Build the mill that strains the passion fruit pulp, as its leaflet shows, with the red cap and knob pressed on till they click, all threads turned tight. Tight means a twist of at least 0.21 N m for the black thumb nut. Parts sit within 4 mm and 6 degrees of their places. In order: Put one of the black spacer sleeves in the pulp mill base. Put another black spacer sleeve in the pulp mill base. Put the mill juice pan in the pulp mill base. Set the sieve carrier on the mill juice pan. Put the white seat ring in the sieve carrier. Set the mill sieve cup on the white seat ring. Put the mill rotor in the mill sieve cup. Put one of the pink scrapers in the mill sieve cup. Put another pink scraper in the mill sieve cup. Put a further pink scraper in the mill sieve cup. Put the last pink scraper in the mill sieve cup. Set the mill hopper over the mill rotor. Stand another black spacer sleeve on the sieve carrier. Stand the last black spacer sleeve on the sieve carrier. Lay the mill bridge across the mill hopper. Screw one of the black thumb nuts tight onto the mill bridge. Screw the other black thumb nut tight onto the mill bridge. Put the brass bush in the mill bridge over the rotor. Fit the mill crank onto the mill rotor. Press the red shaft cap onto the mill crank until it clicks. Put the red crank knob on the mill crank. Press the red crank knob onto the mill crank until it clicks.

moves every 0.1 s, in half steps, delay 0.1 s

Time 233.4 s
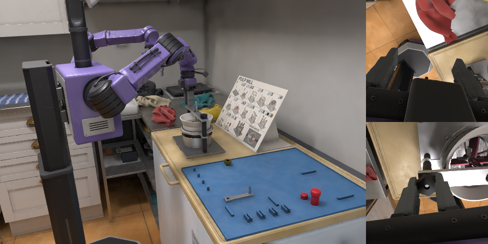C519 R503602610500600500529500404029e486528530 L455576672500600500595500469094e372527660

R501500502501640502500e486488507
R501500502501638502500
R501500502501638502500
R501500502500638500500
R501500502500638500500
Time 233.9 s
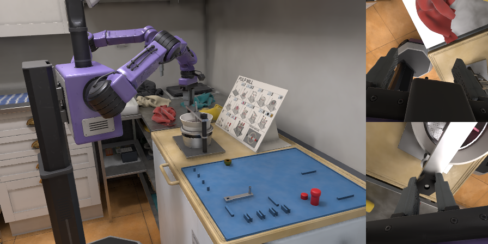C519 R503602610500600500435500424029e483526531 L455576672500600500595500469094e372526660

R501500502500638500500
R501500502501638502500
R500500500501632502500e480486509
R500500500500594500500
R500500500500552500500
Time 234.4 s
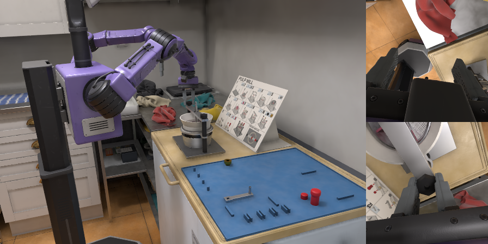C519 R503602610500600500401500511029e480524533 L455576672500600500595500469094e372526660

hold
hold
hold
hold
R500500500500496500512
R500500500500486500500
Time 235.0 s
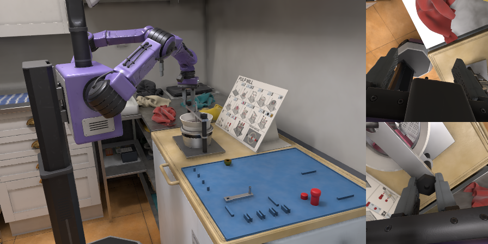C519 R503602610500600500403500525031e478523534 L455576672500600500595500469094e372526660

R500500500500448500500
R500498500500408500500
R500498500500378500500
R500500500500366500500
R500500500500364500500
